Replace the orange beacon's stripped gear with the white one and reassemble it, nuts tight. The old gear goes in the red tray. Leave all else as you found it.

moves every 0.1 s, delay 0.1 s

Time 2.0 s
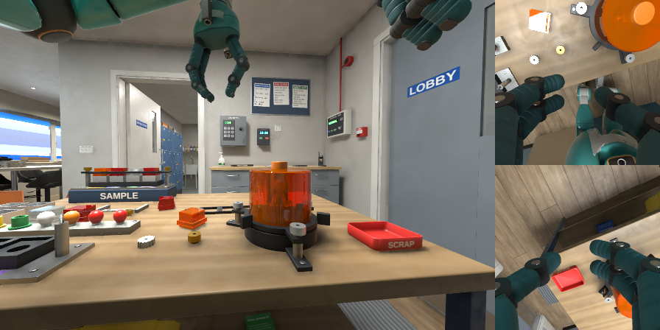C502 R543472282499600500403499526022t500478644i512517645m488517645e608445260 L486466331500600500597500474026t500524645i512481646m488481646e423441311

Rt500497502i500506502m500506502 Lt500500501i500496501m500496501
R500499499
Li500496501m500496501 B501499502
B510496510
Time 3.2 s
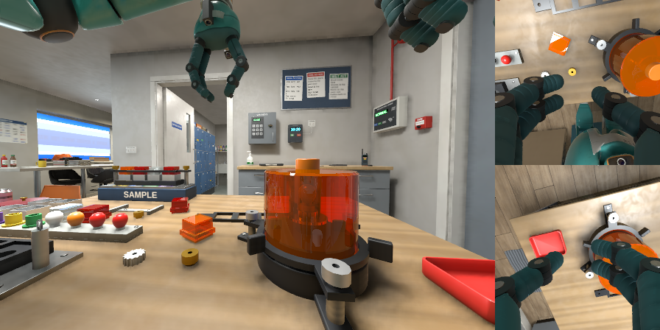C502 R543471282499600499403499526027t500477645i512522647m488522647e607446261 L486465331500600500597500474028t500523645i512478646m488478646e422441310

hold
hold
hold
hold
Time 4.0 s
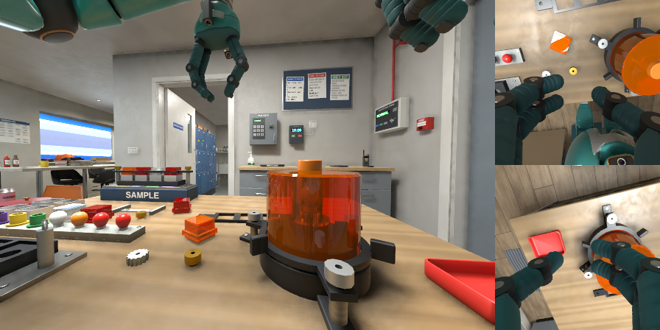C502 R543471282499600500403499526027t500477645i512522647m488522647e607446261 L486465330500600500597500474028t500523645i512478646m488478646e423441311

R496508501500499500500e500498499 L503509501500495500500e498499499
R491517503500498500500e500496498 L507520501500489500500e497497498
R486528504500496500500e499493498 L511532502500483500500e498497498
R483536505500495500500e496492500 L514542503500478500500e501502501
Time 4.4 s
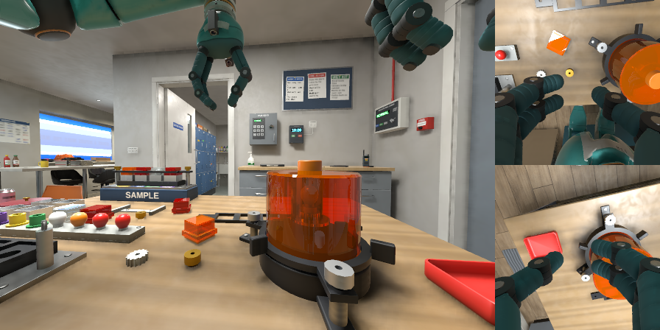C502 R540476283499600500403499524027t500477645i512522647m488522647e607446261 L488471331500600500599500485028t500523645i512478646m488478646e422441311

R481541507500495500500e493503508 L516547503499474500500
R479542508500495500500e489514516 L517548503500473499500
R479545507500494500500e487521519 L517550503500473500500e503513506
R479544507500494500500 L517550503500473500500e511517509
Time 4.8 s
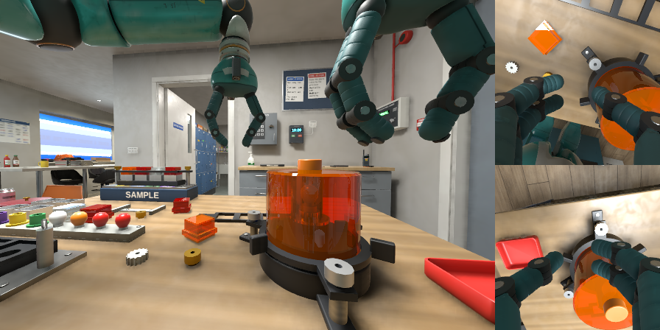C502 R532494286500600499401500517027t500477645i512522647m488522647e604446264 L495491332500600500597500522028t500523645i512478646m488478646e424443312

R480539506501495500500 L517543503500475500500e512518509
R483539505500496500500e487521514 L514546502499478500500e511525511
R489526504 L509530502501485499500
R495517502 L504519501501493499500
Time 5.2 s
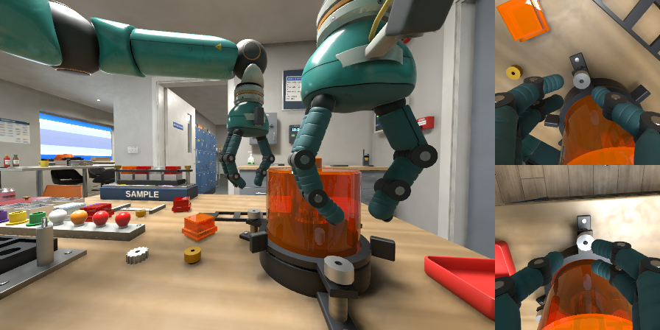C502 R524510288500600500400500510027t500477645i512522647m488522647e598456272 L502510334500600500584500554028t500523645i512478646m488478646e429452316

R499512499500499500500 L501513499
hold
L500500500
hold
R500501500i500499500m500499500 L500501500t500499500i500501500m500501500
R500506501t500501500 L502505499
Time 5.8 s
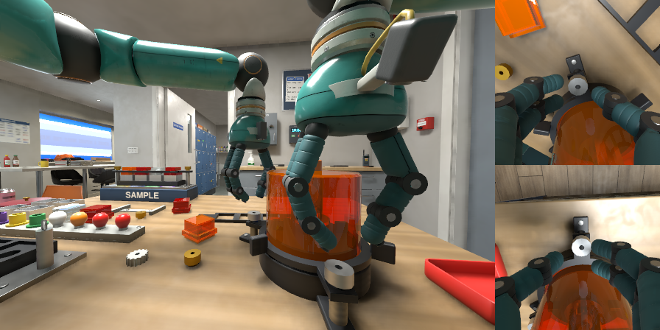C502 R523514288500600500400500509027t500477645i512522647m488522647e597459273 L502515334500600500582500557028t500523645i512478646m488478646e429455317

R499511502 L504511497
R498516503 L505517496
R498518503 L504519496
R499516502 L503516497
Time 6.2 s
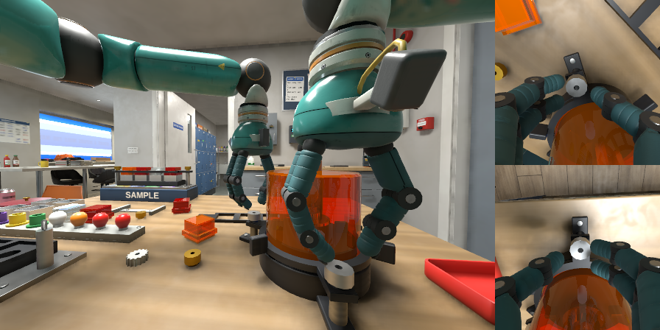C502 R523518288500600500400500509026t500478645i512521647m488521647e596461274 L503518333500600500582500557026t500522645i512479646m488479646e431457318

R500512501 L502512499
R500506500 L500507500
R500502500
hold
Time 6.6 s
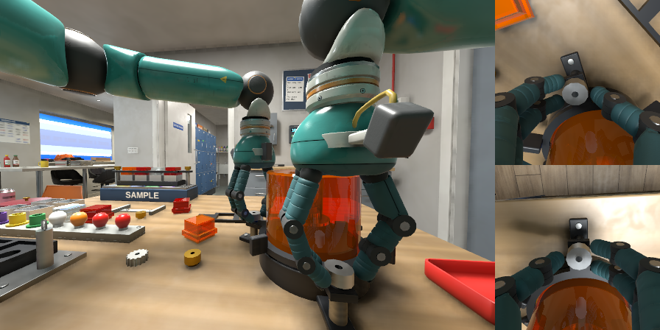C502 R522524289500600500400500509026t500478645i512521647m488521647e596465274 L504524332500600500582500557026t500522645i512479646m488479646e431460318

hold
R498500483500493500500 L493500516500497500500
R495500471500486500500 L490499527500495500500
R493499489500482500500 L500499513500494500500m500501500
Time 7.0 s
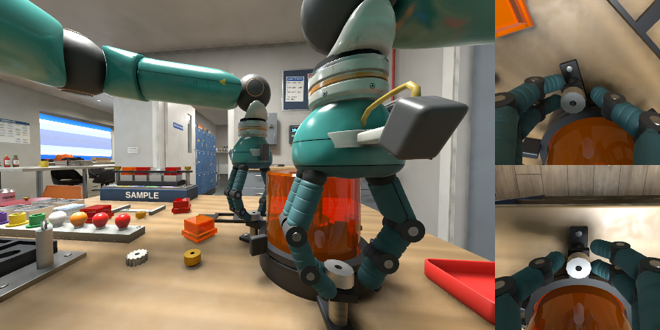C502 R522524285500600500400500502026t500478645i512521647m488521647e596465274 L502524336500600500581500559027t500522645i512479646m488476647e431460318

R492499517499483500500 L515500490500495500500m500503499
R493500531499490500500 L523500477500497500500
R496500532 L522500474m500509498
R507500523t500507499 L506500475m500509498
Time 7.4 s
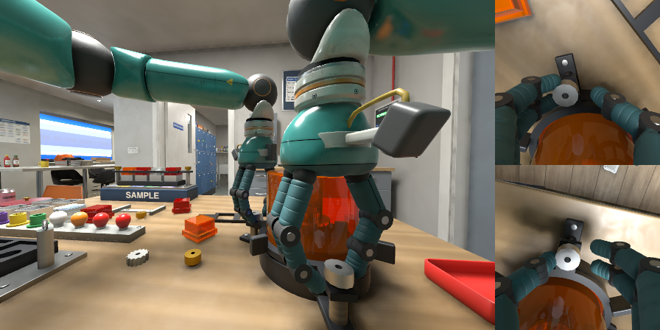C502 R519524291500600499401500483031t500472646i512521647m488521647e593466276 L507524333499600500577501564031t500522645i512472648m488476647e434460319

R520500508t500505499e516497491 L489500482i500509498m500502500
R520499490t500501500 L480499498i500505499
R511500475 L479499515i500501500m500498501
R508502466i500492498 L479500525
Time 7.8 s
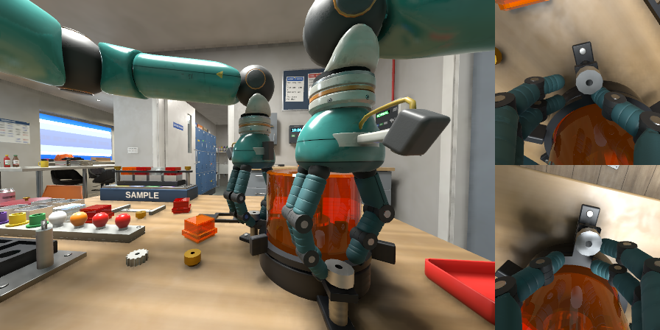C502 R525524292499600500401499483030t500478645i512529648m488521647e597465274 L504524328501600500577499563028t500525646i512480646m488480646e430460318

R505501467i500490498 L479501527t500494499m500499500e487498497
R493502476i500496499m500491498 L496501523t500494499
R481500491i500499500m500492498 L515499517t500498500
R482500510i500501500m500498499 L522501501
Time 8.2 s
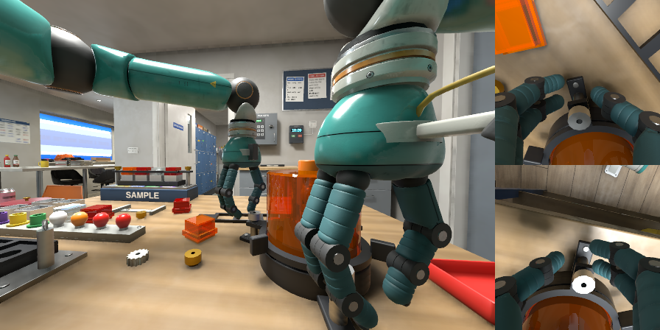C502 R525524282500600500401500483026t500478646i512520646m488523647e600465272 L498524338500600500577500564026t500522646i512479647m488479647e427460317

R489500525 L521500484t500501500
R494500531m500501500 L523499473
R496499532 L523500472m500508499
R507500523t500507498 L507500476m500509498
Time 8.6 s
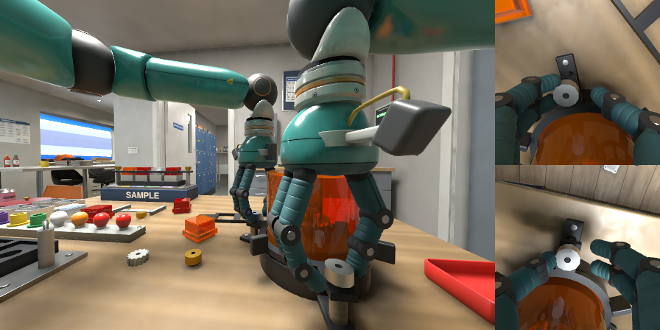C501 R519524291500600499401500484031t500472647i512521646m488521646e593465276 L507524333499600500577501564032t500522646i512472648m488475647e434460319

R520500509t500505498 L488501482i500509498m500503499
R520500490t500502499e520496488 L479500498
R511500475t500500501 L479500515i500502500m500499501
R508501466t500499501i500492499 L479500524
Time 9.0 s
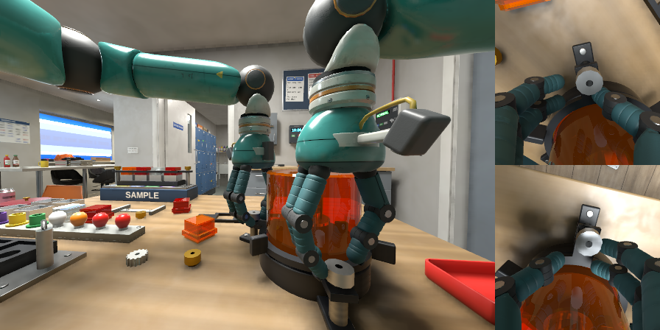C502 R525524292499600500401499484029t500479645i512530648m488521646e597465274 L503524328501600500577499563029t500525646i512480646m488480646e430459318

R505501467i500490498m500499500 L479501526t500494498i500499500
R493502475499499499500i500496499m500491499 L496500523t500493498
R481501490i500499500m500492499 L514499518t500498500
R482501510i500501500m500497500 L522500501
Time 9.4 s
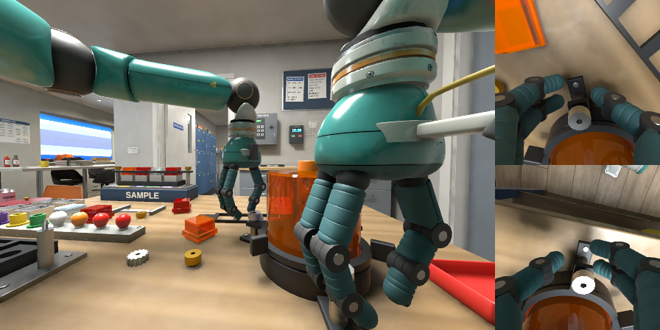C502 R525524281500600500401500483027t500478646i512520646m488523647e600465272 L498524338500600500577500564026t500522645i512479646m488479647e427460317

R490500525 L521500484
R494499531m500501500 L523500474m500501499e517496502
R496499532t500503499 L523500472m500508498
R507499523t500508498 L507500475m500509498
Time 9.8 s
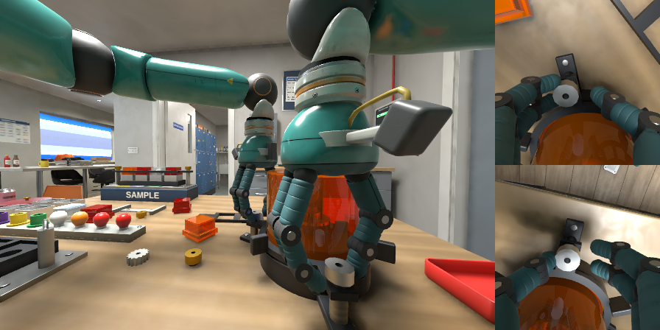C502 R520524289501600499401501483032t500472647i512521646m488520647e594465276 L506524334499600500577501564031t500522646i512476647m488473648e434460319

R520499509e516496490 L488500482i500509499m500503500
R519500490t500501500 L479500499
R511500475i500499500 L479500515i500502500m500499500
R508502466i500492498 L479501524
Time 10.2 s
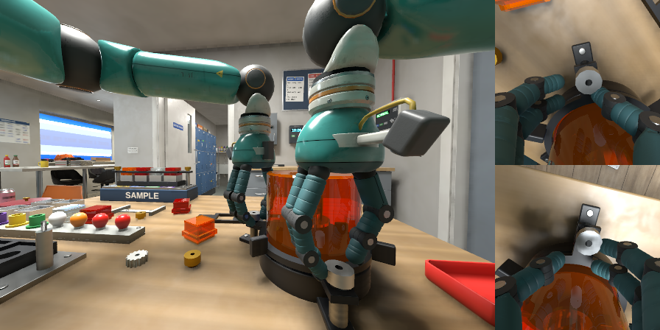C502 R525524292499600500401499483029t500479645i512529648m488521647e597465274 L504524328501600500577499563028t500524646i512480647m488480647e430459318

R505501467i500490498 L478501527i500499500
R493502475i500496499m500490498 L495501523t500494498
R481500490i500499500m500491498 L514500517t500498499
R482500510i500501501m500497500 L522500501
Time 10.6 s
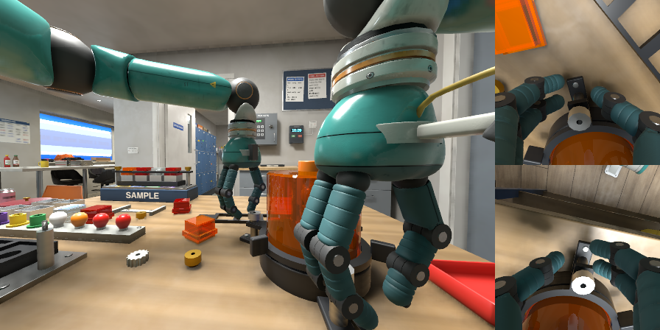C502 R524524281500600500401500483026t500478646i512520646m488522647e600465272 L499524339500600500577500564026t500522645i512479647m488479647e426460317

R489500525m500500501 L522500485t500501500
R494500531m500501500 L523500474
R497499533m500501500 L523500472m500508499
R507500523t500508499 L507500476m500509498
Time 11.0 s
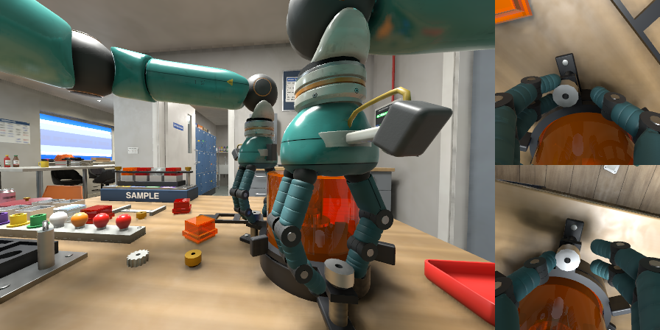C502 R520524289501600499401501483032t500471647i512521647m488520647e593465276 L506524334499600500577501564031t500522645i512476647m488473648e434460319

R520500509501501500500t500505499 L488500482i500509498m500503499
R519500490501507500500t500501499e519496489 L479499498500502500500i500506499m500501500
R509500477500514500500i500499499 L481499513500504500500i500502499m500499500
R499501481500517500500t500499500i500492498 L494500516500505500500i500500501
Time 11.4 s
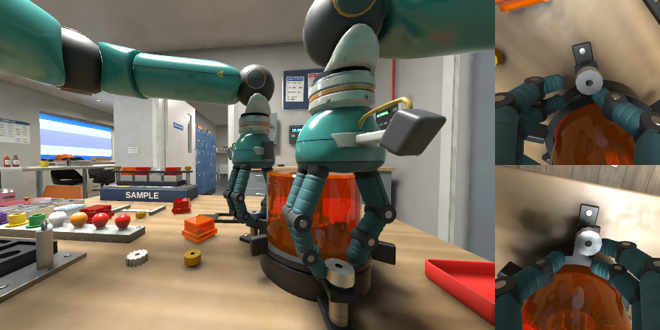C502 R525524292500600500400500490029t500479645i512529649m488521647e597465274 L504524328501600500579499562028t500525646i512480646m488480646e430460318

R492500495500516500500i500490497 L505501511500505501500t500495499i500499500m500499500
R492501500499510500500i500492498 L507501504t500494499
Ri500497499 L504500501t500498500
Ri500501501
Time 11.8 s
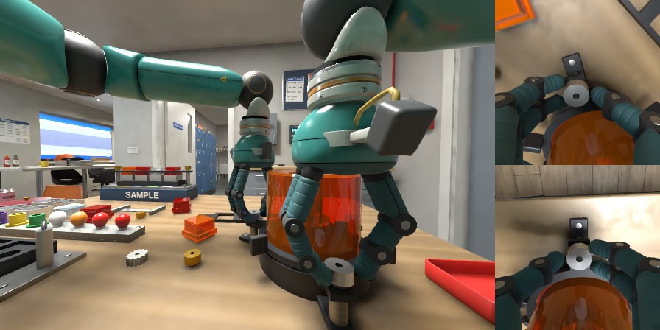C502 R523524289500600500400500508026t500478645i512520646m488522647e596464274 L504524332500600500582500557026t500522645i512479646m488479646e431460318

Ri500502501
R500500497500499500500 L499500502
R497500483500493500500i500501500 L493500515500498500500e496497499
R495500472500486500500 L490500526500496500500
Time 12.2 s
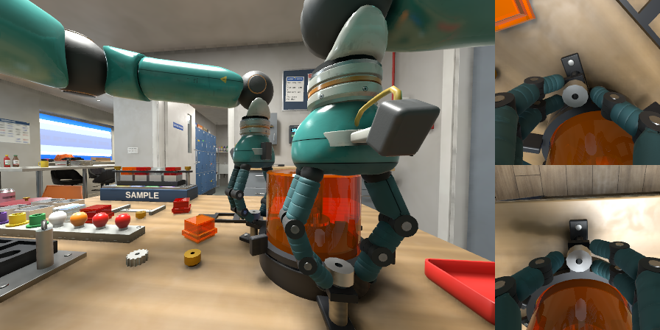C502 R522524289500600500400500508026t500478645i512520647m488521647e596464274 L504524332500600500582500557026t500522645i512479646m488479646e431460318

R493499490500483499500 L501499513500494500500
R492499517500483499500 L515499490500494500500m500503500
R493500531500490500500 L522500476m500502500
R497500532 L523500473m500508499
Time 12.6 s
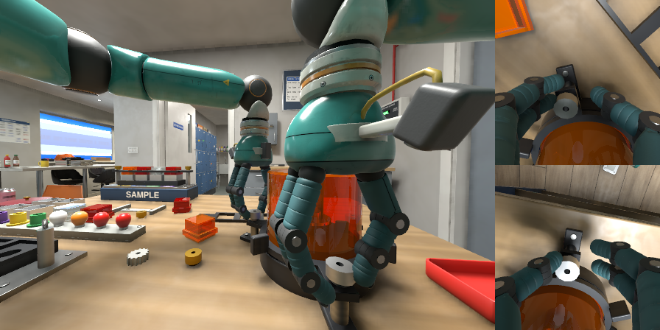C502 R520523285501600500401501486028t500476646i512521647m488521647e594464275 L504524337499600500577501563029t500522646i512479646m488472648e433460318

R507501523500499501500t500508499 L507500475m500509498
R520501509t500505499e516498491 L489501481i500509499m500503499
R519500490t500501500 L480500498m500500499
R511499475 L479500515i500502500m500499500
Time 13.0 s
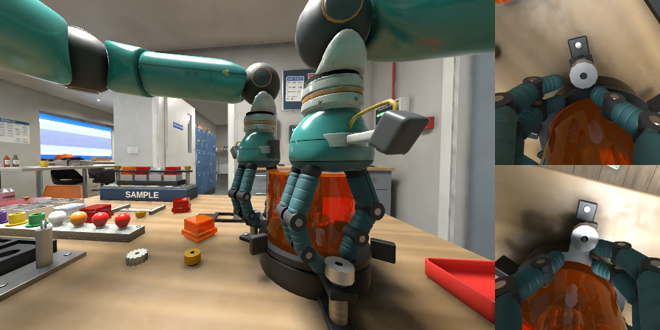C502 R523523295500600500401500483026t500478646i512522647m488521647e595465275 L506524327500600500577500564026t500522646i512478647m488480646e433459318

R508501466 L478500524
R505501467i500490498 L478501527i500499500
R493502476i500496499m500490498 L496501523t500494498
R481500491i500499500m500492498 L515500517t500498499
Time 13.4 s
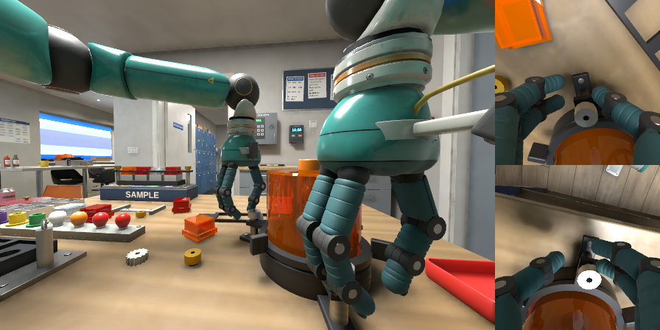C502 R526523282500600500401500483027t500478646i512521646m488524647e601464272 L497523337500600500577500564026t500523646i512479647m488479646e426460317

R482500510m500498500 L522500501
R489500525 L521500484t500501500
R494500531 L523500474e515495501
R497499531t500503499 L523500472m500508499
